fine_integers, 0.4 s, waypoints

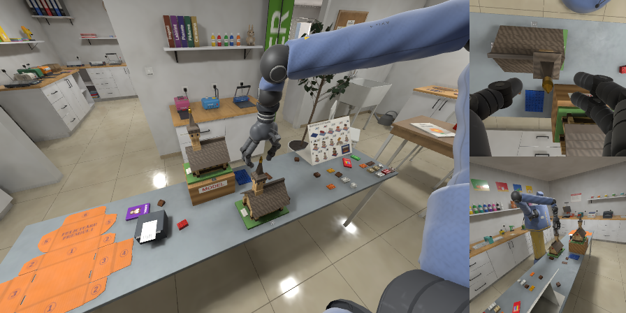R 619 -242 354, 0 3 -100, -16 99 3, 68, tips 0 -46 174, 15 44 175, -15 44 175. Base. Camera 140 -26 763, 77 -18 -61, -22 -97 0
61860,-24199,35412,-2582,31272,410,6806,0,-4609,17371,1517,4450,17518,-1517,4443,17482,0,0,0

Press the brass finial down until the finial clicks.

61177,-24430,31646,-2576,31271,-15,6805,0,-4620,17366,1517,4437,17527,-1517,4431,17491,-1,-1,2
